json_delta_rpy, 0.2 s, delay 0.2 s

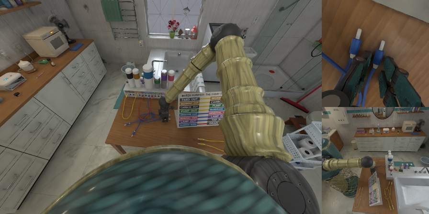R 611 -218 819, 0 -4 -100, -98 19 0, 26. Base. Head -18 52. Camera 122 -24 1662, 59 -19 -79, -31 -95 0

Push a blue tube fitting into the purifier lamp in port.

{"arm": {"position": {"x": 0.2, "y": 0.6, "z": -0.2}, "grip": 0.01}}
